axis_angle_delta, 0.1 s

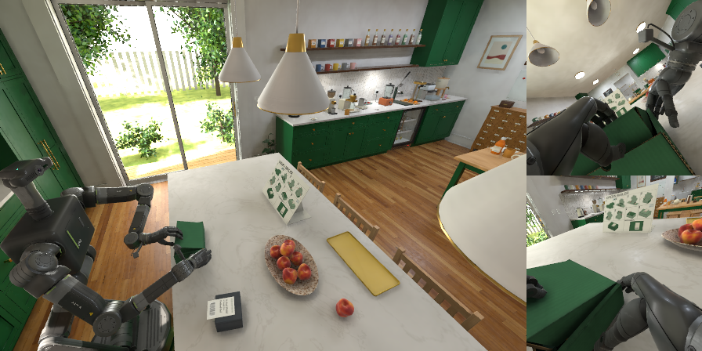R 550 -129 53, -18 69 -70, 97 25 0, 96, tips 15 -12 123, 21 100 126, 4 106 125, -12 106 121, -28 104 102. L 469 -39 108, 75 -8 -66, -66 6 -75, 39, tips 14 -20 124, 21 -74 125, 4 -75 125, -12 -74 121, -27 -73 109. Base. Camera 613 -997 1042, 30 80 -53, 93 -36 -1

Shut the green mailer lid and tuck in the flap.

right position: -0.2 0.1 -0.1; rotation: -0.16 0.21 0.96 0.4; thumb: 0.1 0.0 0.0; index: 0.1 -0.8 0.2; middle: 0.0 0.0 0.0; ring: 0.0 0.0 0.0; little: 0.0 0.0 0.0
left position: 0.0 0.3 0.0; rotation: 0.18 0.95 -0.26 5.8; gripper: 3.7; thumb: 0.0 0.0 0.1; index: 0.0 0.1 -0.1; middle: 0.0 0.1 0.0; ring: 0.0 0.0 0.0; little: 0.0 0.0 0.0
base: 0.0 0.0 0.0
